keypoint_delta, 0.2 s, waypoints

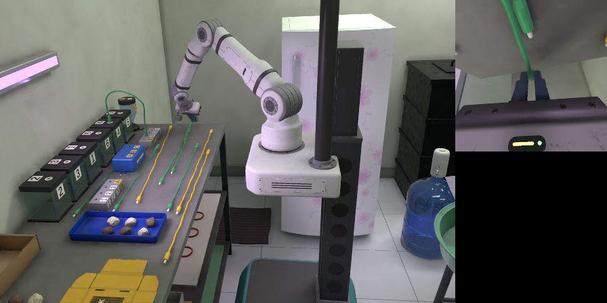R -200 675 1924, 19 78 59, -95 -1 31, 11. Base. Camera 1518, -2 41 91, 100 5 0

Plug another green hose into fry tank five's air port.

R485486523499515473521515472 B500500500
